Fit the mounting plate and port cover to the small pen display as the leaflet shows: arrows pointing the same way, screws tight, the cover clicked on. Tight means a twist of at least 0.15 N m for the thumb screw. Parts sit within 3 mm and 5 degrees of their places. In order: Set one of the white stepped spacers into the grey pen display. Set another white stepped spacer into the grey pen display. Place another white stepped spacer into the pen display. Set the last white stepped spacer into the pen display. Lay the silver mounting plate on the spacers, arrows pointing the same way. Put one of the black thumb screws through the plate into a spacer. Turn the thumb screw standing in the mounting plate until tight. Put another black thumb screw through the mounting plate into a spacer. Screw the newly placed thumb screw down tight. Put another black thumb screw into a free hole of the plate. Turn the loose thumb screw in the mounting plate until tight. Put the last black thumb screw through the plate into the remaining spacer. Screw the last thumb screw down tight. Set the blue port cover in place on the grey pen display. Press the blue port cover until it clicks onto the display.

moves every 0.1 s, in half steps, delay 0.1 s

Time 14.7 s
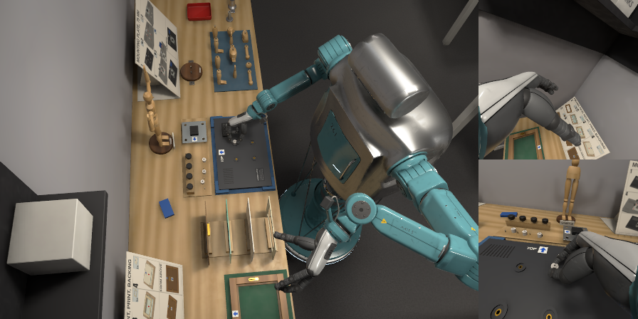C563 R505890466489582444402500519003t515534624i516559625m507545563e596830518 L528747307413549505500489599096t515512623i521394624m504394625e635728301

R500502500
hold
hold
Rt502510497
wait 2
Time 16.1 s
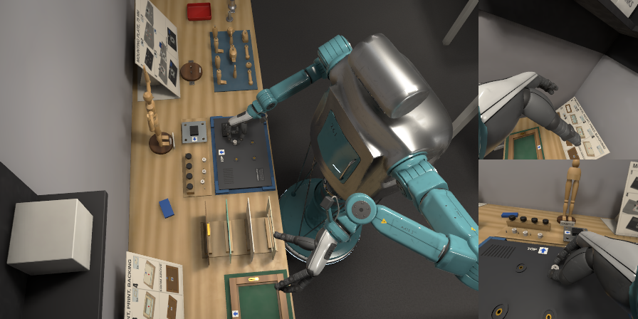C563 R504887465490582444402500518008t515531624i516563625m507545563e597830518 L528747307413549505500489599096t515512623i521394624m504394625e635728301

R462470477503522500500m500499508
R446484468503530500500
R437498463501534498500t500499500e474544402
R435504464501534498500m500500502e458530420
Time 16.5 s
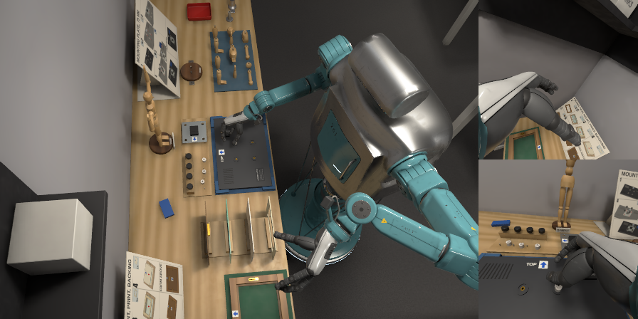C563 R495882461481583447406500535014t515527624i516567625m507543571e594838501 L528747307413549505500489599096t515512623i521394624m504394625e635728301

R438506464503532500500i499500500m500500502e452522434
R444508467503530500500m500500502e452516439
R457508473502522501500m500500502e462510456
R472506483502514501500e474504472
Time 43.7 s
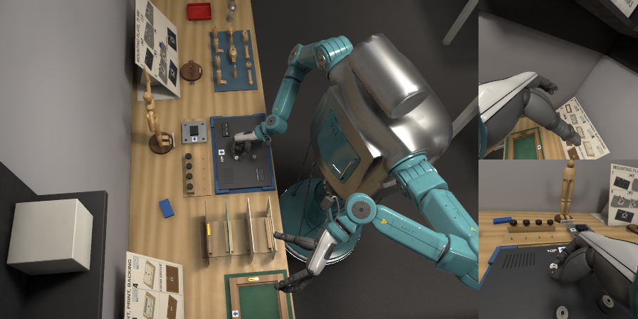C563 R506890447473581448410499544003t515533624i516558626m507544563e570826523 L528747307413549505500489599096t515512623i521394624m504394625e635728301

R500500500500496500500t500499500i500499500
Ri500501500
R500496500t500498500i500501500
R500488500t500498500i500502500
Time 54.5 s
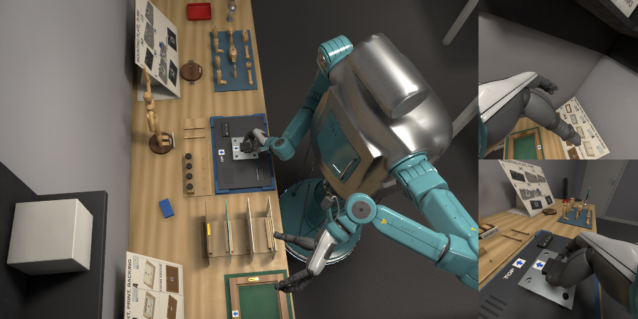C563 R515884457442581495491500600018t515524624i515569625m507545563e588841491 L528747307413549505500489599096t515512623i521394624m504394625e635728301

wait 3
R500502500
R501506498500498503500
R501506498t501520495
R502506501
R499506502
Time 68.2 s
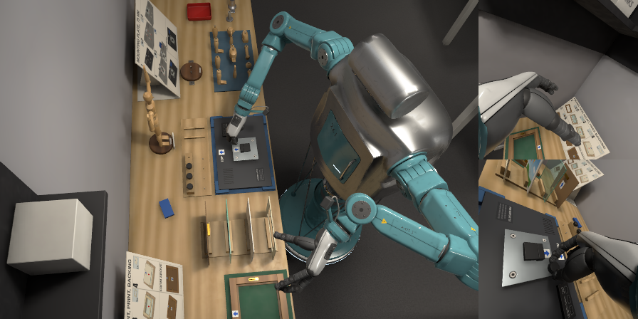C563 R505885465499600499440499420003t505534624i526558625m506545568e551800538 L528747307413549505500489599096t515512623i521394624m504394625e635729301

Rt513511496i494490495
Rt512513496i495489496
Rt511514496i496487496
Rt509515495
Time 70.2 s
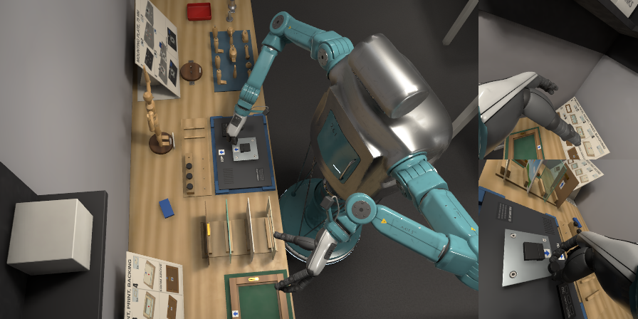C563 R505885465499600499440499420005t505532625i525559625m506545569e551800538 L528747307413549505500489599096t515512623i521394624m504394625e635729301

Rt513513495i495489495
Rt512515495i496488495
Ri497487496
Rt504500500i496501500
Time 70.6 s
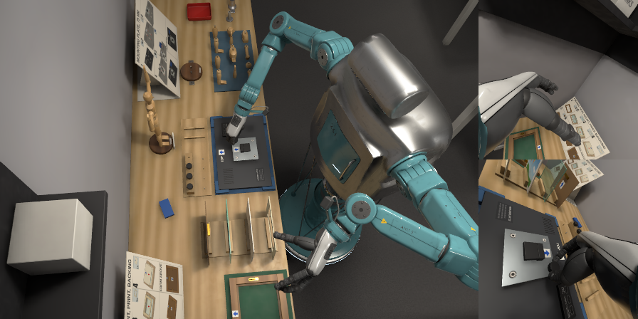C563 R505885465499600499440499420010t513529624i518563625m506545569e551800538 L527747307413549505500489599096t515512623i521394624m504394625e635729301

Rt503498500i498503500
Rt502496500i499505500
Rt499497499i502504499
Rt492499500i508501500
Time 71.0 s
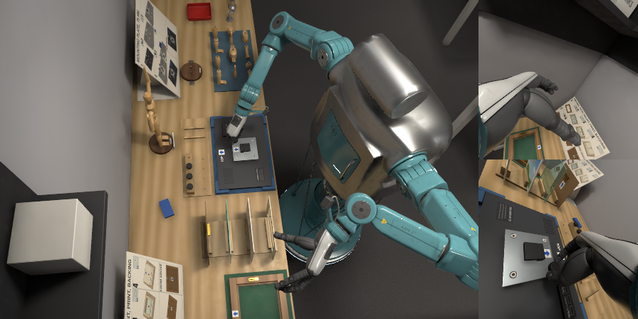C563 R505885465499600499440499420015t517526625i515567625m506545569e551800538 L528747307413549505500489599096t515512623i521394624m504394625e635729301

Rt485503500i513497500
Rt484507500i514493500
Rt491509500i509492500
Rt501511499i501490499
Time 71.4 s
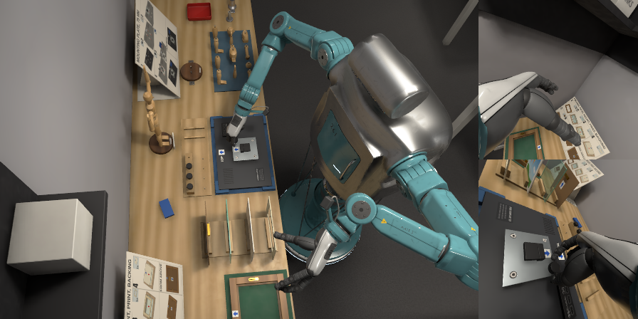C563 R505885465499600499440499420010t501529625i530563625m506545569e551800538 L528747307413549505500489599096t515512623i521394624m504394625e635729301

Rt509513499i494487497
Rt511514498i492486496
Rt512508499i494491497
Rt512508498i494492496
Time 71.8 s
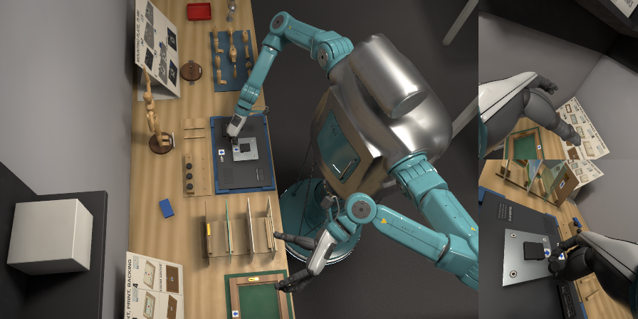C563 R505885465499600499440499420000t502535624i528556625m506545569e551800538 L528747307413549505500489599096t515512623i521394624m504394625e635729301

Rt513509498i494492496
Rt513510497i494491496
Rt513512496i494491495
Rt513513495i494490495
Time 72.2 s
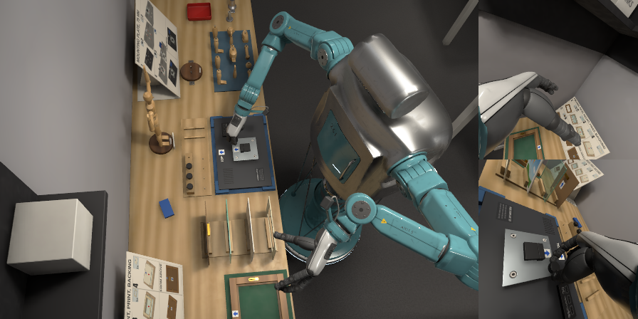C563 R505885465499600499440499420006t507531625i524560625m506545569e551800538 L528747307413549505500489599096t515512623i521394624m504394625e635729301

Ri495489495
R500500500t510515495i496487496
hold
Rt503499499i497502500
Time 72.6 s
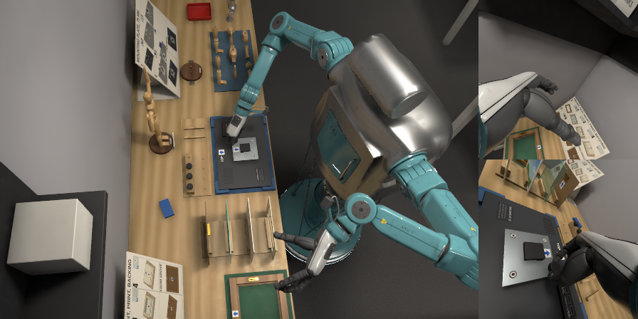C563 R505885465499600499440499420010t515529624i516563625m506545569e551800538 L528747307413549505500489599096t515512623i521394624m504394625e635729301

Rt502496500i499505500
Rt500496500i500505500
Rt494498500i505503500
Rt487502500i511498500
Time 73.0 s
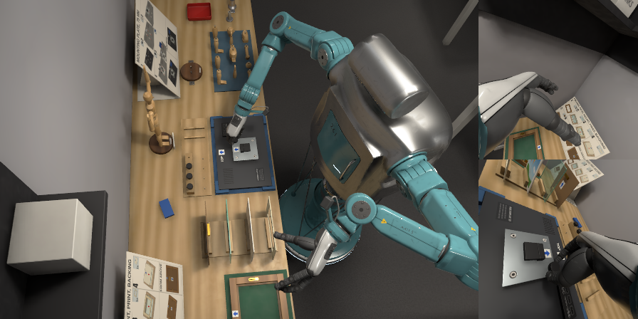C563 R505885465499600499440499420016t516526624i515568625m506545569e551800538 L528747307413549505500489599096t515512623i521394624m504394625e635729301

Rt484506500i515494500
Rt488508500i511492500
Rt497509500i504491499
Rt506512499i496488497
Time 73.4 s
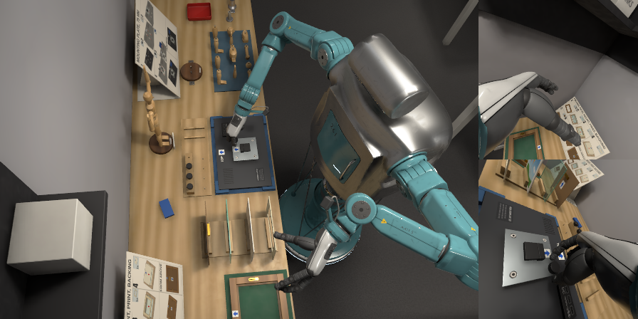C563 R505885465499600499440499420007t500531624i531562625m506545569e551800538 L528747307413549505500489599096t515512623i521394624m504394625e635729301

Rt511514498i493486496
Rt512509499i494491497
Rt512508499
Rt512508498i494492496
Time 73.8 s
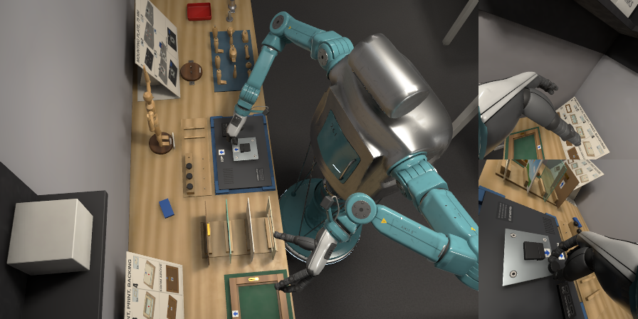C563 R505885465499600499440499420001t503534625i528557625m506545569e551800538 L528747307413549505500489599096t515512623i521394624m504394625e635729301

Rt513510497i494491496
Ri493491495
Rt513512496
Rt512514495i494489495
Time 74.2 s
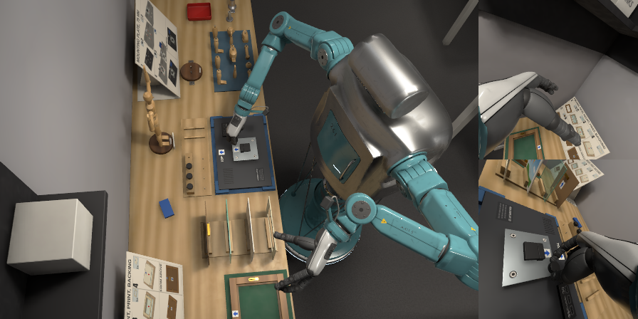C563 R505885465499600499440499420007t508531625i523561625m506545569e551800538 L528747307413549505500489599096t515512623i521394624m504394625e635729301

Rt511515495i495488496
hold
Rt503500499i497501500
Rt501497499i499504500
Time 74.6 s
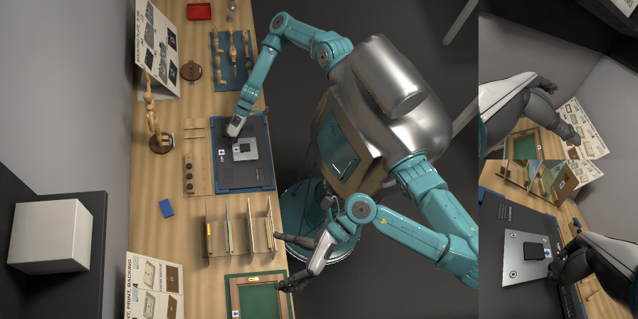C563 R505885465499600499440499420010t516529625i515564625m506545569e551800538 L528747307413549505500489599096t515512623i521394624m504394625e635729301

Rt501496500i500505500
Rt497497500i503503500
Rt490500500i509500500
Rt485504500i514496500
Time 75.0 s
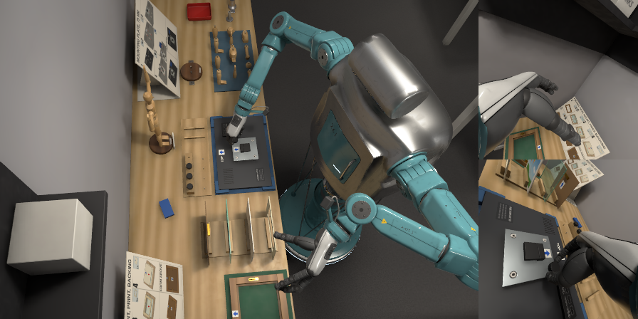C563 R505885465499600499440499420016t515525624i517568625m506545569e551800538 L528747307413549505500489599096t515512623i521394624m504394625e635729301

Rt486508500i514493500
Rt493509499i507492499
Rt502511499i498489498
Rt510513498i493487496
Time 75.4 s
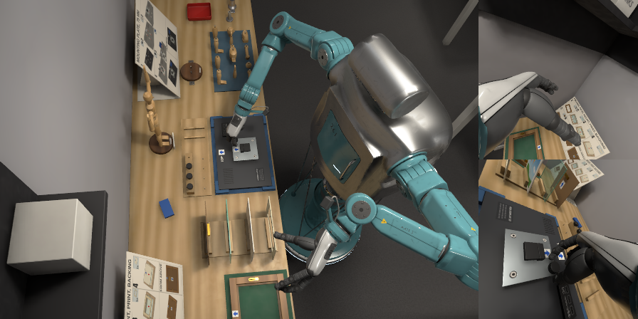C563 R505885465499600499440499420004t500533624i531560625m506545569e551800538 L528747307413549505500489599096t515512623i521394624m504394625e635729301

Rt511513498i493487496
Rt512508499i495491497
Rt512508499i494491497
Rt513509498
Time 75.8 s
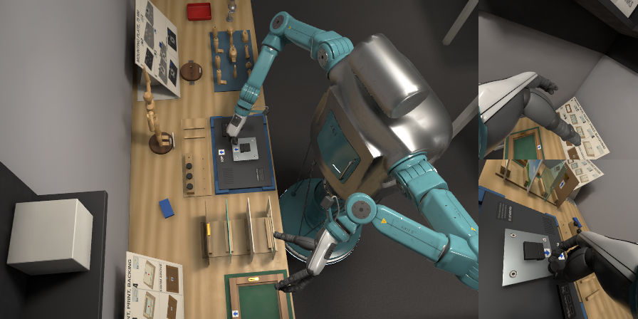C563 R505885465499600499440499420001t503534624i528557625m506545569e551800538 L528747307413549505500489599096t515512623i521394624m504394625e635729301

Rt513510497i493491496
Rt513511496i493491495
Rt514513496
Ri495488495
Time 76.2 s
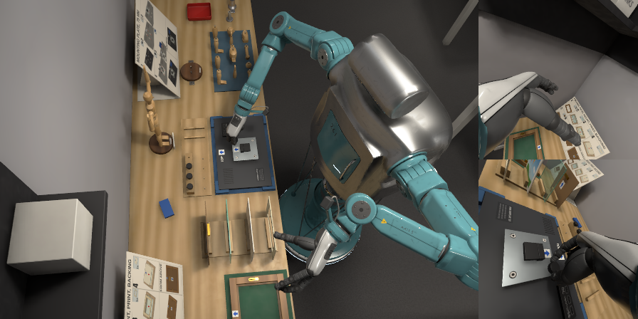C563 R505885465499600499440499420008t508530624i521562625m506545569e551800538 L528747307413549505500489599096t515512623i521394624m504394625e635729301

Rt510515495
Rt508516495
Rt503498499i498503500
Rt502496499i499505500
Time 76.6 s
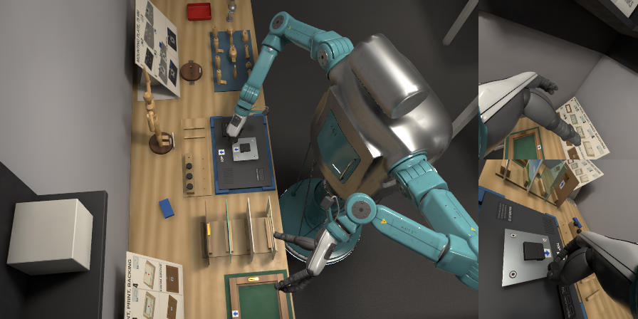C563 R505885465499600499440499420010t516529625i516563625m506545569e551800538 L528747307413549505500489599096t515512623i521394624m504394625e635729301

Rt499496500i501505500
Rt493498500i507502500
Rt486502500i512497500
Rt484507500i514493500
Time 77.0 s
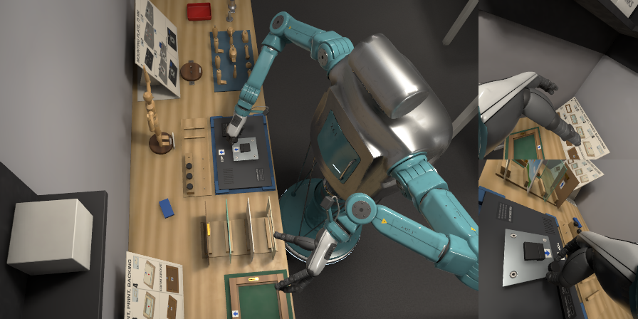C563 R505885465499600499440499420016t512525624i520568625m506545569e551800538 L528747307413549505500489599096t515512623i521394624m504394625e635729301

Rt489508500i509492500
Rt499510500i502491499
Rt507513499i495488497
Rt511514498i492486496
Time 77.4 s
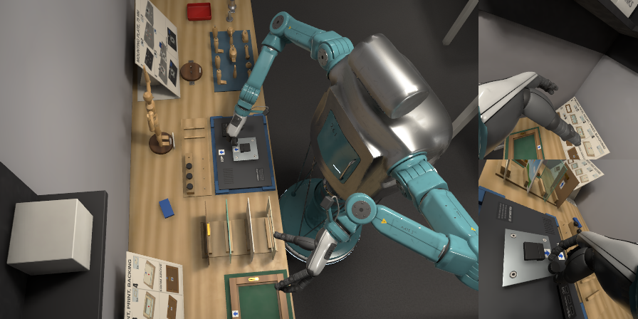C563 R505885465499600499440499420002t500534624i530558625m506545569e551800538 L528747307413549505500489599096t515512623i521394624m504394625e635729301

Rt512509499i494491497
Rt512508499
Rt513509498i495491496
Rt513510497i494491496
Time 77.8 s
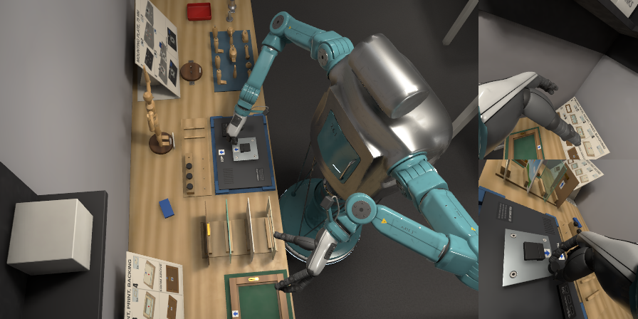C563 R505885465499600499440499420003t503533625i527558625m506545569e551800538 L528747307413549505500489599096t515512623i521394624m504394625e635729301

Rt513511496i494491495
Rt513512496i494490495
Rt512514495i495488495
Rt511515495i496487495
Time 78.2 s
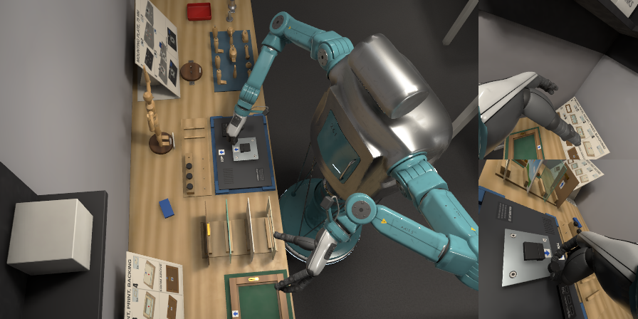C563 R505885465499600499440499420008t510530624i521562625m506545569e551800538 L528747307413549505500489599096t515512623i521394624m504394625e635729301

Ri498487496
Rt504500499i498502500
Rt502496499i498505500
hold
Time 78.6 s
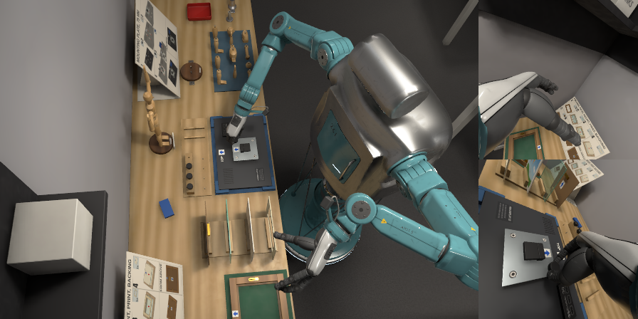C563 R505885465499600499440499420011t516528624i516565625m506545569e551800538 L528747307413549505500489599096t515512623i521394624m504394625e635729301

Rt496497500i504503500
Rt489501500i511499500
Rt484505500i514495500
Rt486508500i513493500
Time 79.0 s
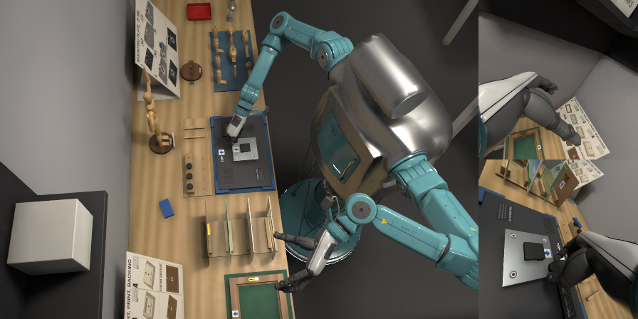C563 R505885465499600499440499420015t509526624i523567625m506545569e551800538 L528747307413549505500489599096t515512623i521394624m504394625e635729301

Rt494509500i505492499
Rt504512500i497489498
Rt510514498i492486496
Rt513509499i494490497
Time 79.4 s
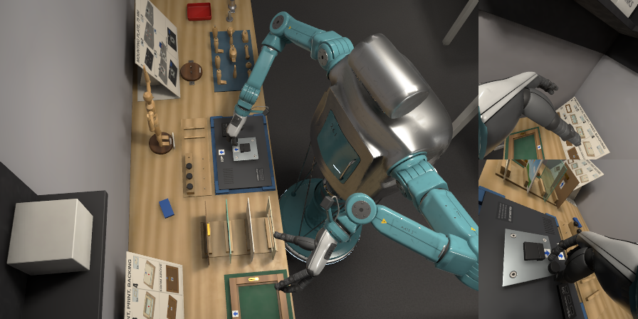C563 R505885465499600499440499420000t501536624i529557624m506545569e551800538 L528747307413549505500489599096t515512623i521394624m504394625e635729301

hold
Rt512507499i495492497
Rt511508498i494491496
Rt512509497i493491496
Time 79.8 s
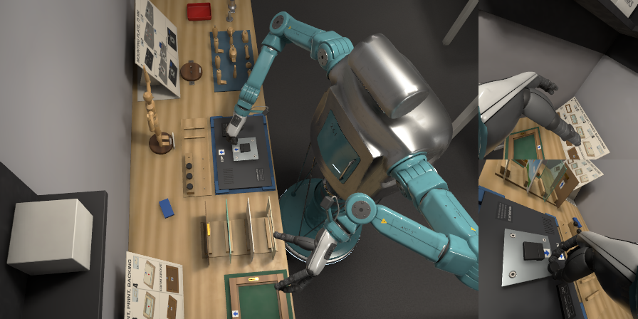C563 R505885465499600499440499420002t505534625i527558625m506545569e551800538 L528747307413549505500489599096t515512623i521394624m504394625e635729301

Rt513511496i494490495
Ri495489495
Rt512514495i496488495
Ri497487496
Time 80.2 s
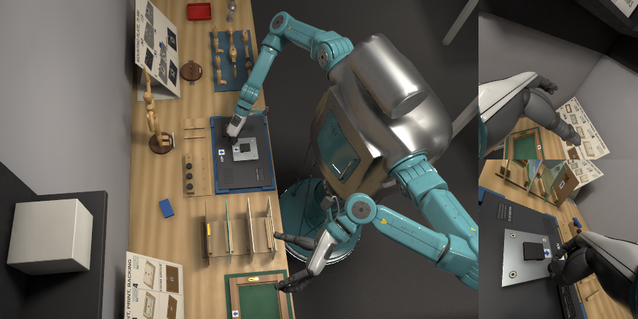C563 R505885465499600499440499420009t511530625i520562625m506545569e551800538 L528747307413549505500489599096t515512623i521394624m504394625e635729301

Rt505500500i496501500
Rt503497500i498503500
Rt502496500i499505500
Rt499497499i502503499
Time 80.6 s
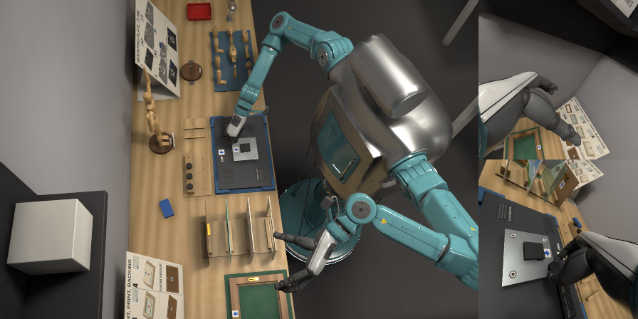C563 R505885465499600499440499420013t516527625i515566625m506545569e551800538 L528747307413549505500489599096t515512623i521394624m504394625e635729301

Rt492499500i508501500
Rt486503500i513497500
Rt485507500i514493500
Rt491509500i508492500
